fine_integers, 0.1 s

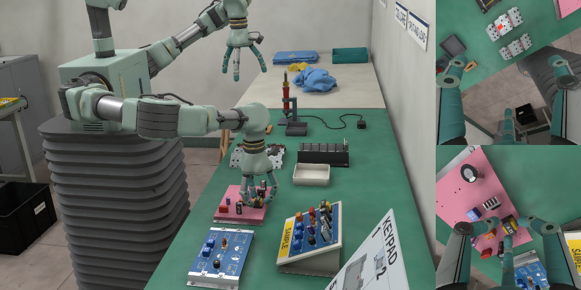R 531 -186 37, 0 0 -100, 51 -86 0, 37, tips 0 -26 146, 23 13 147, -23 13 147. L 417 213 311, 0 0 -100, 0 -100 0, 142, tips 0 82 147, 71 -41 147, -71 -41 147. Base. Camera 753 -1245 637, -27 89 -37, 96 26 -8
53058,-18607,3706,30274,8285,38,3676,0,-2621,14639,2297,1334,14672,-2297,1295,14663,41715,21290,31065,31392,-10,-6,14210,0,8201,14657,7109,-4105,14653,-7111,-4101,14653,0,0,0

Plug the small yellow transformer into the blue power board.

53073,-18595,3712,30272,8286,50,3117,0,-2121,14639,1797,1034,14672,-1797,1095,14663,41726,21315,31056,31397,-9,-11,14210,0,8202,14656,7109,-4105,14653,-7111,-4101,14653,-6,7,1
